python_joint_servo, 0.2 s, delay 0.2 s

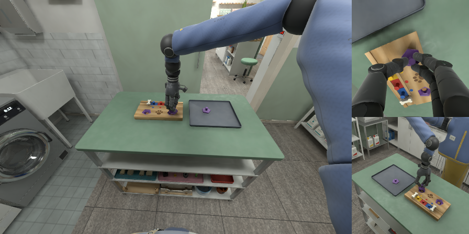R joints 115 13 -114 96 -69 22 18, 763 54 86, 0 0 -100, -90 43 0, 7, tips 0 -15 177, 15 15 178, -15 13 178. Torso joints 595. Base. Camera 141 3 557, 74 4 -67, 6 -100 0
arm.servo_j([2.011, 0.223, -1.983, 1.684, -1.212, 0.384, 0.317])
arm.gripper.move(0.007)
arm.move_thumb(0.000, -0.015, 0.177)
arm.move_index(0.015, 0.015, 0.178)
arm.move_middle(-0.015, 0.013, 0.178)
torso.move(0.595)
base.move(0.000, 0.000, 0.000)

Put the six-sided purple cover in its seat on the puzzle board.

arm.servo_j([2.009, 0.221, -1.984, 1.681, -1.213, 0.384, 0.314])
arm.gripper.move(0.000)
arm.move_thumb(0.000, -0.007, 0.174)
arm.move_index(0.015, 0.007, 0.175)
arm.move_middle(-0.015, 0.008, 0.176)
